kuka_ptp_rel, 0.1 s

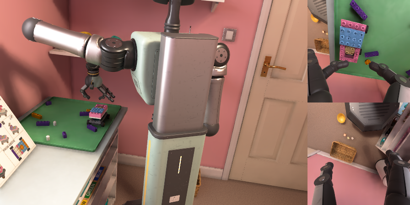R joints -13 3 -15 129 -1 -115 -74, 348 -157 8, 0 0 -100, 0 100 0, 126, tips 0 -75 145, 23 74 147, 0 74 147, -23 74 147. L joints 111 60 -120 133 -70 -5 51, 405 261 131, 10 -5 -99, 33 94 -2, 45, tips 0 33 131, 23 -102 130, 0 -30 131, -23 -102 130. Torso joints 666. Base. Camera -959 452 716, 85 -34 -39, -33 -94 9

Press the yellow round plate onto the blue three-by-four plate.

R: PTP_REL {A1 -0.03, A2 0.02, A3 -0.01, A4 0.05, A5 0.00, A6 0.00, A7 0.02}
L: PTP_REL {A1 -1.99, A2 -1.60, A3 0.07, A4 -4.92, A5 1.06, A6 1.03, A7 -0.42}
L: GRIP(41.0)
L: SET_thumb({thumb_x 0.0, thumb_y -1.4, thumb_z 0.2})
L: SET_middle({middle_x 0.0, middle_y 2.9, middle_z 0.5})
